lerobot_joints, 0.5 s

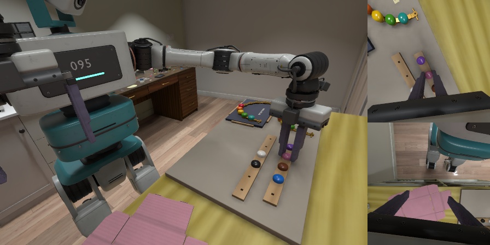R joints 108 41 -76 126 -63 102 -91, 305 -139 1053, 0 0 -100, 0 100 0, 128. L joints 75 46 -72 68 -102 93 100, 560 369 859, 0 0 -100, 99 -17 0, 24. Torso joints 334. Base. Camera 666 -126 1221, -67 58 -47, 69 71 -10
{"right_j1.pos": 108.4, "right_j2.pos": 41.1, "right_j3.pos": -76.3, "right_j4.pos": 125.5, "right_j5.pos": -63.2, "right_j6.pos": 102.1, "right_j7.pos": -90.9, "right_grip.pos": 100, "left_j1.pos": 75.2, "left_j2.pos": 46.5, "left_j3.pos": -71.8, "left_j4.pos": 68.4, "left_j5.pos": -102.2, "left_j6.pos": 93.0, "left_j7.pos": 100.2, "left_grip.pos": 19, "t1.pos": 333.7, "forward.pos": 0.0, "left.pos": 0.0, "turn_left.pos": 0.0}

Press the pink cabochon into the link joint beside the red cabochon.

{"right_j1.pos": 108.4, "right_j2.pos": 41.1, "right_j3.pos": -76.3, "right_j4.pos": 125.5, "right_j5.pos": -63.2, "right_j6.pos": 102.1, "right_j7.pos": -90.9, "right_grip.pos": 100, "left_j1.pos": 77.7, "left_j2.pos": 47.1, "left_j3.pos": -71.1, "left_j4.pos": 69.4, "left_j5.pos": -101.4, "left_j6.pos": 96.2, "left_j7.pos": 100.5, "left_grip.pos": 0, "t1.pos": 333.7, "forward.pos": 0.1, "left.pos": 0.0, "turn_left.pos": 0.0}
